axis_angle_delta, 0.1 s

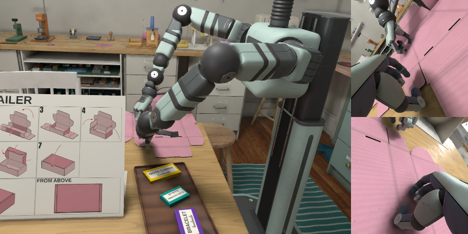R 498 -105 740, -7 8 -99, 68 73 1, 15, tips 14 20 90, 14 58 91, 5 37 62, -8 34 55. L 494 81 755, 3 -26 -96, -12 96 -26, 15, tips 14 -20 90, 14 -59 91, 5 -36 63, -8 -34 56. Base. Camera 514 985 1271, -12 -90 -41, -99 10 6

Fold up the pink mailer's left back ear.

right position: -0.2 -0.3 -1.1; rotation: -0.59 0.80 0.11 0.6; gripper: 1.8; thumb: 0.0 -0.1 0.2; index: -0.1 0.2 0.2; middle: 0.0 0.0 -0.1; ring: 0.0 0.0 0.0
left position: 0.4 -0.3 -1.4; gripper: 1.5; thumb: 0.1 0.1 0.0; index: 0.0 0.0 0.0; middle: 0.0 0.0 0.0; ring: 0.0 0.1 0.0
base: 0.0 0.0 0.0
